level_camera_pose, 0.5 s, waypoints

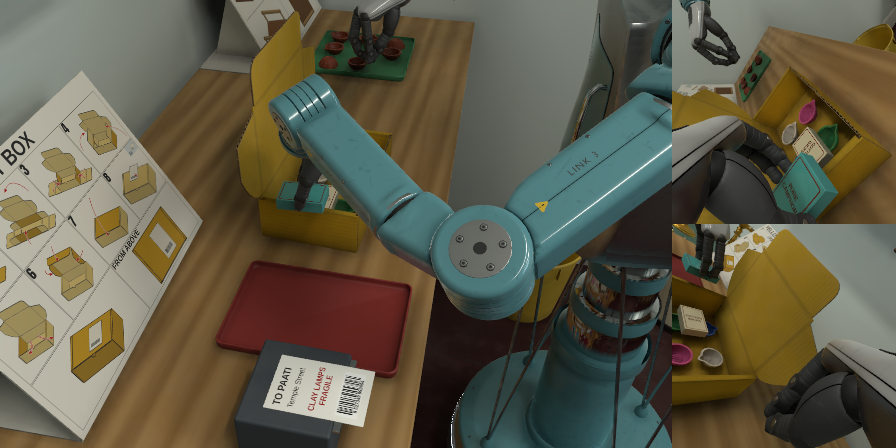R 61 526 1125, -16 98 -7, -90 -17 -40, 0, tips 14 39 124, 21 49 125, 4 49 125. L -45 578 783, -23 97 5, -19 0 -98, 44, tips 16 -16 124, 21 -75 125, 4 -75 125. Base. Camera 700, 0 64 77, 100 0 0
R515632531484598493410483460000t500500500i500500500m500500500 L489645446477597505481500402044t500500500i500500500m500500500 B500500500

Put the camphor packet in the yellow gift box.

Rt500503499i500502500 L499648484476597506478501402029t500491499i500505500m500502499
